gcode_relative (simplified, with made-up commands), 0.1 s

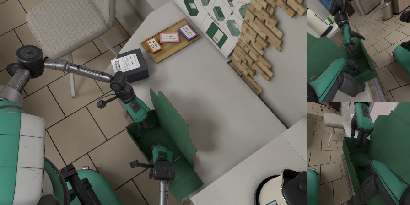R 435 -65 746, -24 7 -97, 67 73 -11, 96, tips 15 -12 123, 24 105 124, 6 107 125, -10 41 66, -21 39 60. L 472 102 771, -1 2 -100, -12 99 2, 33, tips 16 -25 124, 24 -70 126, 7 -75 125, -10 -41 63, -22 -39 57. Base. Camera 292 -386 2041, 20 37 -90, 82 -56 -5

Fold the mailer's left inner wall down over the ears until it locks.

T2 G91 G1 X0.1 Y-1.3 Z-1.0 A-2.4 B-0.4 C-1.1 S25.6
T2 M100 (thumb) 0.1 -1.4 -0.5
T2 M100 (index) 0.0 1.1 -0.4
